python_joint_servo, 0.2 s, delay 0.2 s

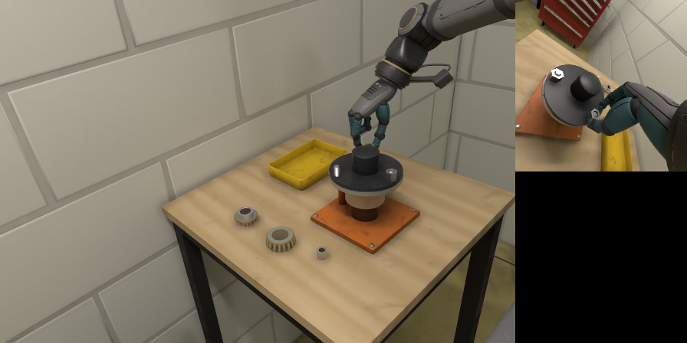R joints 4 16 -13 99 44 67 -100, 477 -6 130, 0 -1 -100, 42 91 -1, 9, tips 13 24 104, 14 54 106, 6 37 53. Torso joints 449. Base. Camera 67 562 504, 69 -52 -51, -65 -75 -12
arm.servo_j([0.067, 0.271, -0.234, 1.725, 0.768, 1.172, -1.748])
arm.gripper.move(0.009)
arm.move_thumb(0.013, 0.024, 0.104)
arm.move_index(0.014, 0.054, 0.106)
arm.move_middle(0.006, 0.037, 0.053)
torso.move(0.449)
base.move(0.000, 0.000, 0.000)

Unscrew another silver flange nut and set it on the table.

arm.servo_j([-0.082, -0.027, -0.217, 2.081, 0.426, 0.520, -0.667])
arm.gripper.move(0.012)
arm.move_thumb(0.013, 0.022, 0.104)
arm.move_index(0.014, 0.056, 0.106)
arm.move_middle(0.006, 0.036, 0.058)
